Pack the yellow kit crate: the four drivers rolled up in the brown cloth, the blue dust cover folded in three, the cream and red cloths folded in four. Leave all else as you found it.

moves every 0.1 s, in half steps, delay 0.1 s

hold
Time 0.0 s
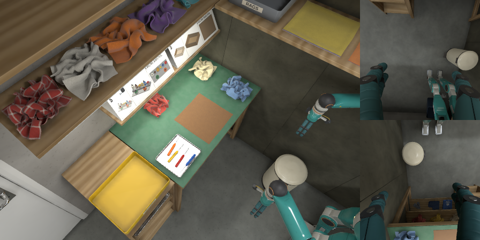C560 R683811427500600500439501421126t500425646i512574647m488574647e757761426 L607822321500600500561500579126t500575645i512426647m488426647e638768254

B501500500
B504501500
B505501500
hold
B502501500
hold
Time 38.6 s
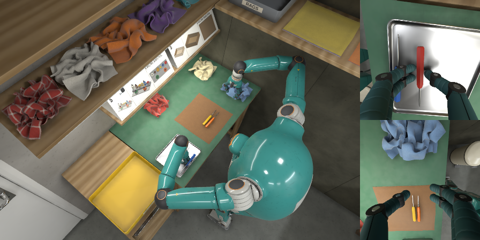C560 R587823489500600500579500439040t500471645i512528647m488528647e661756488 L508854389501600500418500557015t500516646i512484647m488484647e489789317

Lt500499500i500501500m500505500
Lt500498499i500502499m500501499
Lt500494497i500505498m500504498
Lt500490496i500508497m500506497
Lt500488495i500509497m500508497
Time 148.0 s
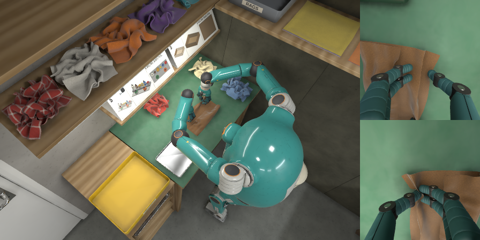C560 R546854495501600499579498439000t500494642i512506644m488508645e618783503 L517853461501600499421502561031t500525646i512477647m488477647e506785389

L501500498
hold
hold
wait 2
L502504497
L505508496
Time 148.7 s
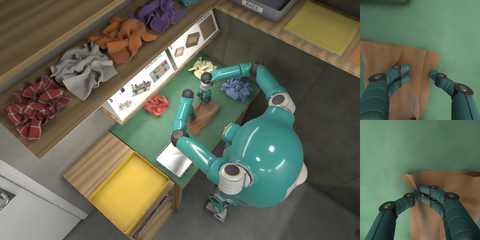C560 R546854495501600499579498439000t500494642i512506644m488508645e618783503 L517853461501600499421502561038t500528646i512473647m488473647e506785389

L505510496
L505508496
L504506498
L501502498
hold
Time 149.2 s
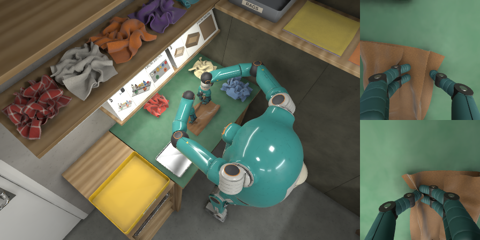C560 R546854495501600499579498439000t500494642i512506644m488508645e618783503 L518855460501600499421502561038t500528646i512473647m488473647e506786388

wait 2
L500502500
L500504500
hold
L500504500t500499500i500501500m500501500
Lt500495499i500504499m500504499
Lt500493499i500505499m500505499
hold
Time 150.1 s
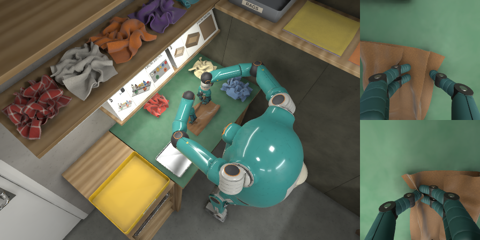C560 R546854495501600499579498439000t500494642i512506644m488507645e618783503 L518855460501600499421502561035t500527646i512474647m488475647e506786388

Li500504499m500504499
Lt500495499i500503500
Lt500495499i500503500m500503500
hold
Lt500496499i500502500m500503500
Lt500496499i500503499
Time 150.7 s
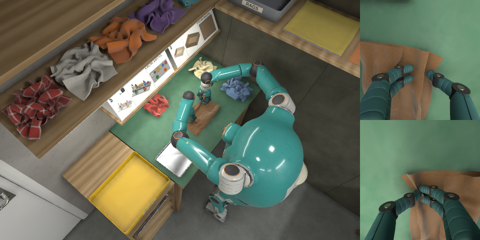C560 R546854495501600499579498439000t500494642i512506644m488507645e618783503 L518855460501600499421502561024t500521645i512480646m488480646e506786388

Lm500503500
L500502500i500503500
Lt500498500
Lm500503499
L499504502t500498500i500502500
Lm500503500
Lm500503500
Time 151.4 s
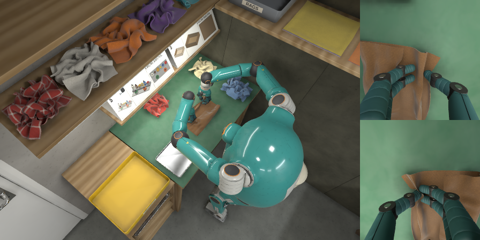C560 R546854495501600499579498439000t500494642i512506644m488507645e618783503 L518855460502600499421502561016t500516644i512483646m488483645e506786388

Lt500499500i500503500
Lt500498500
Lm500502500
Lm500502500
Lt500499500i500504500m500502500
Lt500498499i500504499m500503499
L499502502i500505499m500504499
L499500502t500498499
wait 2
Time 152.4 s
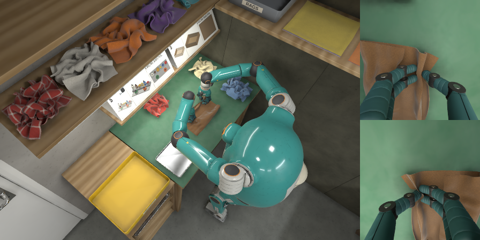C560 R546854495501600499579498439000t500494642i512506644m488507645e618783503 L518855460502600499421502561008t500512643i512486645m488488645e506786388

Lt500499500i500502500m500501500
hold
Lt500499500i500502500m500501500
Lt500498500m500501500
hold
Li500502499m500501500
Lm500502500
Lt500498500i500503499
Lt500497499i500504499m500503499
Lt500491496i500508497m500507497
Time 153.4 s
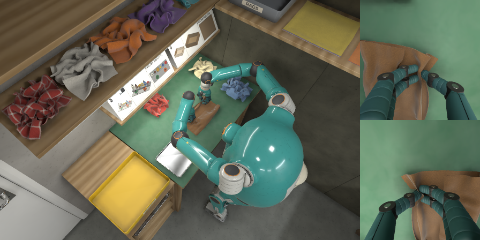C560 R546854495501600499579498439000t500494642i512506644m488507645e618783503 L518855460501600499421502561003t500510643i512489645m488490645e506786388

Lt500487494i500512496m500510496
Lt500488494m500509496
Lt500489495m500509497
Li500509497
Lt500489495i500509496
Lm500510496
Lt500488494
hold
R500498500 L498500499
R500494500502500501500 L498496499502500501500i500510496
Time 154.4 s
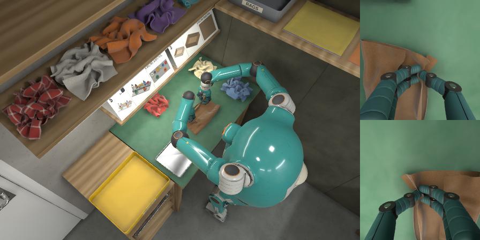C560 R546854495501600499579498439000t500494642i512506644m488507645e618783503 L518855460501600499421502561000t500506642i512494644m488493645e506786388

R501488498 L501488498
R505482496502500504500 L505482496502500504500
R509478494504500505500 L507476493504500505500t500488494m500510496
R512478494504500505500 L511476491505500506500
R511480491504500505500 L513476489505500506500
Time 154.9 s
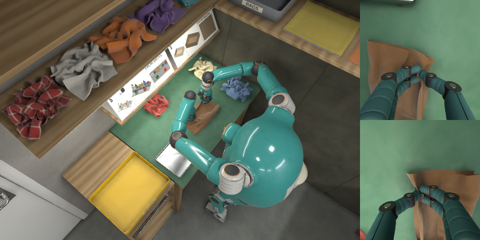C560 R547851495499600501579502439000t500494642i512506644m488507645e621781504 L519851459499600501421499561000t500506642i512494645m488494645e504785386

R514480491505500506500 L515478489504500505500t500487494
R515480489504500508500 L515480489504500508500
R517482487504500508500 L517482487506500509500m500511495
R518484486507500507500 L519484484505500506500i500511495
R519484484507500507500 L519486484505500506500t500487493
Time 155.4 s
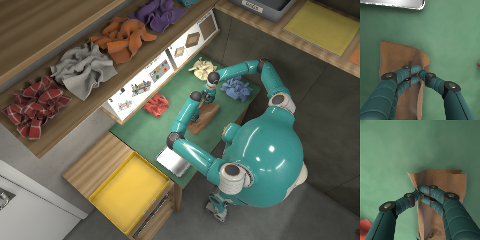C560 R551845492492600506579510439000t500494642i512506644m488507645e627778505 L523845456492599506421490561000t500506643i512494645m488493645e500782384

R521486485505500506500 L519486484505500506500
R522490486504500508500 L522488484504500508500
R522492484504500508500 L522492484506500509500
R523496482507500507500 L522496484506500509500
R523500482509500509500 L521500481506500509500
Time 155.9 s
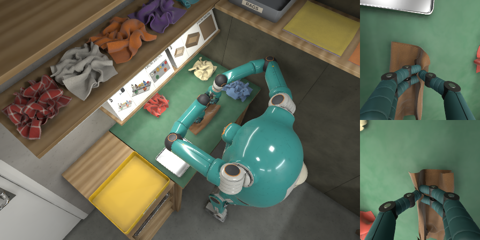C560 R556842488485598511578519440000t500494642i512506644m488507645e635775506 L529842452485598512423481560000t500506643i512494645m488493645e498781382

R524504483507500510500 L523504482507500510500
R524506483507500510500 L523506482507500510500
R523506485507500510500 L523508482507500510500
R522508484507500510500 L522508484507500510500
R522510484507502510500 L522510484507500510500
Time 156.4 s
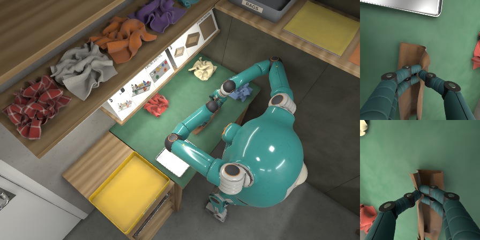C560 R562842483476595519575531442000t500494642i512506644m488507645e642775505 L535843447476595519425469559000t500506643i512494645m488493645e499782382

R522512484507500510500 L522512484507500510500
R522514484507500510500 L522512484507500510500
R522514484507500510500 L520514482507500510500
R519518484509500511500e527536487 L519518484507500510500
R514518483509498511500e538570475 L518518486507500510500
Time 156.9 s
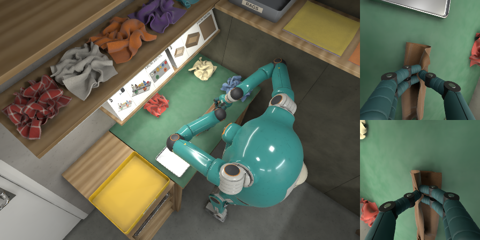C560 R568845479467591525572542444000t500494643i512506644m488507645e648778504 L540846443467591526429458556000t500506643i512494645m488493645e501785383

R506516482506496509500e549614452 L514516491507500507500
R509512491505500506500e558636426 L509512494505500506500
R514506505503504502500e544594438
L502502497502500501500
R500502503
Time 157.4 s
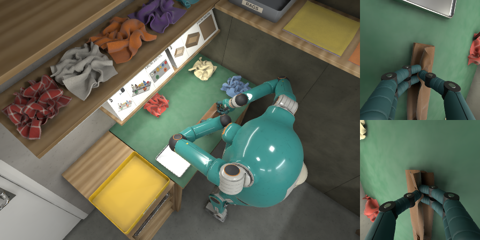C560 R571849476460587530569550447000t500494643i512506644m488507645e661803491 L543849441461587530432450554000t500506643i512494645m488493645e503788384

hold
hold
hold
hold
R505500496496502495500 L504500498496500495500
R509500491493502490500 L509500494491498489500
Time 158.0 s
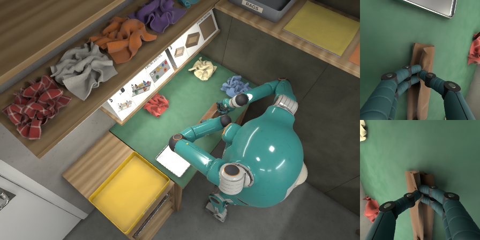C560 R571849476461587530569549447000t500494643i512506644m488507645e661804491 L543849440461587531432450553000t500506643i512494645m488493645e503788384

R510500490491500489500 L511500491489498487500
R511500491492500487500 L513500489489500487500
R511500491491500486500 L513502489489500487500
R513500489489500487500 L511502491489500487500
R511500491491500489500 L510502493491500489500
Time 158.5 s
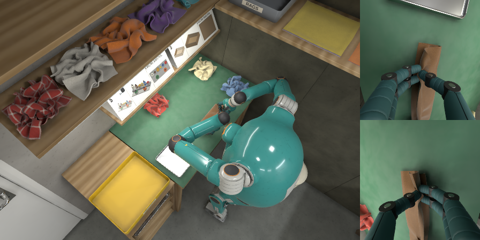C560 R574849473471593523573536443000t500494643i512506644m488507645e658804492 L547850438471593522426464557000t500506643i512494645m488493645e503789383

R511502491493500490500 L511502491493500490500
R510506490493500490500 L511504491493500490500
R511508491493500490500 L510508493493500490500
R510508493491500491500 L509508491494500491500
R509508494493500493500 L509508491494500491500
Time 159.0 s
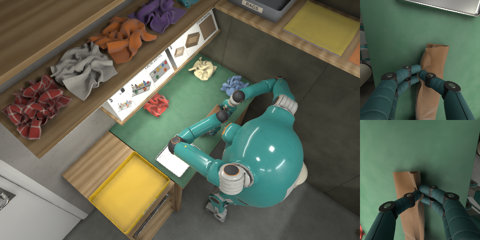C560 R578850471481597516576525441000t500494643i512506644m488507645e656803493 L550851436481597515423476559000t500506643i512494645m488493645e502791382

R505504496496500495500
hold
hold
hold
R503500500498500499500t500509496i500493497m500492497 L503500500498500499500t500489494i500509496m500510496
Rt500507497i500495498m500494498 L504500498497500498500t500496498i500503498m500504498
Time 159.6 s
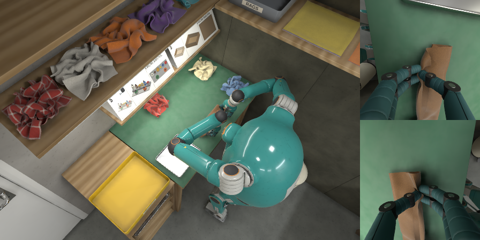C560 R579851470484598513577521440000t500494643i512506644m488507645e655804493 L551852435484598513422479560000t500506643i512494645m488493645e502792381

R504500498498500496500t500504499i500497499m500496499 L504500498497500498500t500505502i500496501m500497501
R504500498498500496500t500496501i500504501m500503500 L502500497498500496500t500509502i500492501m500493501
R502500497498500496500t500490502i500508501m500507501 L504498495498500496500t500512503i500490502m500491502
R505500496497500498500t500490503i500508502 L505498496497500498500t500508501i500493501m500493501
R506500495495500496500t500491502i500508501m500508501 L508498496496500495500t500505501i500495501m500495501
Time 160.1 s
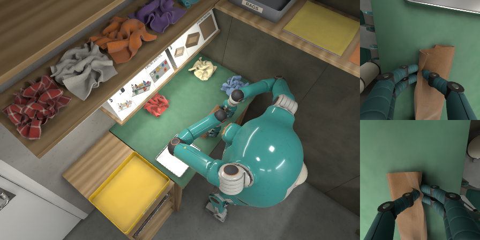C560 R580851469487598511578517440005t500489644i512511645m488511645e655803493 L552851434487599510422483560011t500515645i512486646m488487647e502792381

R509498494495500494500t500495501m500505501 L509498494496500495500m500497500
R510498493495500494500t500497500 L511500491496500495500
R511498491496500495500t500497500i500503500m500503500 L513500489495500494500t500502500i500498500m500498500
R513498489496500492500t500498500m500502500 L511498491493500493500
R511496491494500491500t500497500i500503500m500503500 L510496493493500493500t500503500i500497500m500497500
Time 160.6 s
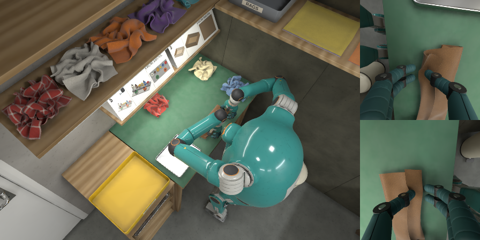C560 R583851467492599507578511439019t500481646i512517646m488517646e655803494 L555851431492599506421490561018t500518646i512483647m488483647e503793381

R507492493493500493500 L509492494496500492500i500497500
R505488496495500494500t500497500i500503500m500503500 L505488496496500492500t500503500i500497500m500497500
R502486497496500495500e490488510 L501484498496500495500i500497500m500497500
R501484498496500495500t500497500i500503500m500503500e491480513 L501484498495500496500t500503500i500497500m500497500
R500484500496500495500e490484510 L501484498
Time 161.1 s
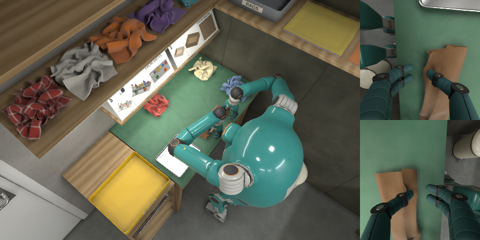C560 R584848465498600502579503439026t500478646i512521646m488521647e653802495 L557848430498600501421498561026t500522646i512479647m488479647e502793380

R500484500 L500484500498500496500
R501490498498500499500 L500492500
R500496500
hold
hold
R494498501t500498500i500502500m500502500 L495496496t500501500i500499500m500499500
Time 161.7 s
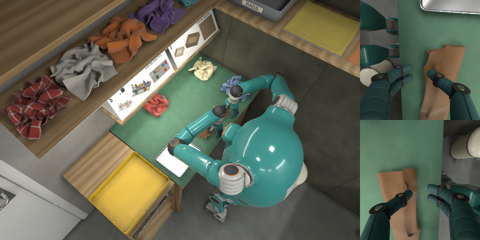C560 R584845465500600500579501438030t500476646i512523646m488523647e651799496 L557846430500600500421500561029t500524646i512477647m488477647e502792380

R489494502t500496500i500504500m500504500e485488511 L491492491501500498500t500502500i500498500m500498500
R482492502t500496500i500504500m500504500e475482514 L487490488505500496500
R476490502t500497500i500504500m500504500e472488512 L483488483505500496500t500502500i500498500m500498500
R473490503t500496500i500504500m500504500e471492506 L480484483505500496500
R473494503498500499500i500504500m500504500e470490508 L480488483505500496500t500502500i500498500m500498500
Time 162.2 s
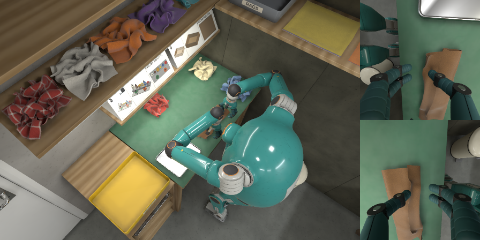C560 R581844466500600500579501438037t500472646i512526646m488526647e647797499 L554843428502600503421500561033t500526646i512475647m488476647e498792377

R472494502t500495500i500505500m500505500e468494507 L480488483505500496500
R470496501e468500504 L481488482505502496500t500502500i500498500m500498500
R469496502t500494500i500505500m500505500e468492507 L480488483505502496500
R470496503t500496500e467482508 L479488485505500496500t500502500i500498500m500498500
R469498502t500494500i500506500m500506500e468490504 L479490485505500496500
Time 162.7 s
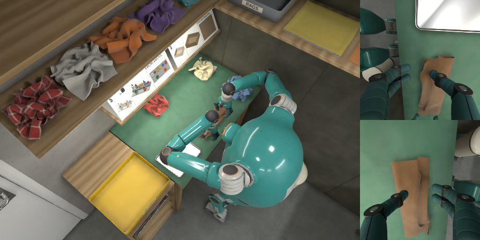C560 R573842467500600500579500438049t500467646i512532647m488532647e638795501 L549840423505600508421500562037t500528646i512473647m488473647e492791368

R467500501500498500500t500497500i500504500m500504500 L481490486505500496500
R463502500t500494500i500506500m500506500 L478488486505500494500
R457504501t500497500i500504500m500504500 L476488485505500494500
R454504502t500494500i500506500m500506500 L474488484505500496500
R454508499t500496500i500504500m500504500 L474490484505500496500
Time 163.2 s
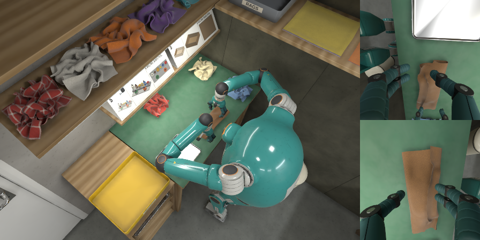C560 R563842467501600500579499439062t500460646i512539647m488539647e628795501 L543837419510599513421500561040t500529646i512472647m488472647e487790358

R454512499t500494500i500506500m500506500 L473490486506500495500
R451512499t500496500i500504500m500504500 L472490487506500495500e484488457
R451514499t500494500i500506500m500506500 L473492490505500496500
R452516498t500496500i500504500m500504500 L474492491505500496500
R461514499t500496500i500504500m500504500 L481494492505500496500
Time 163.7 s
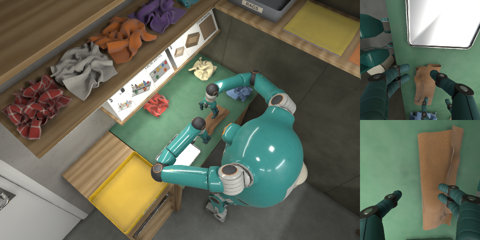C560 R550846467501600500579499439076t500453646i512546647m488546647e617798498 L536834416514597518421500562040t500529646i512472647m488472647e483787346

R474510499i500503500 L486496495
R487506498 L494498498
hold
L500500500
Rm500501500
